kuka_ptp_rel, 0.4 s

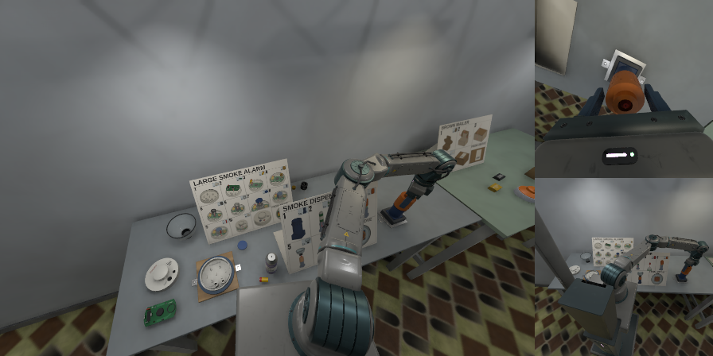R joints 21 85 -85 66 83 88 50, 461 -514 141, 1 1 -100, 68 -73 0, 73. Torso joints 592. Base. Camera 4 143 805, 70 -6 -72, -9 -100 0

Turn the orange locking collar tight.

PTP_REL {A1 0.11, A2 -0.09, A3 0.19, A4 -0.21, A5 -0.13, A6 -0.16, A7 -1.16}
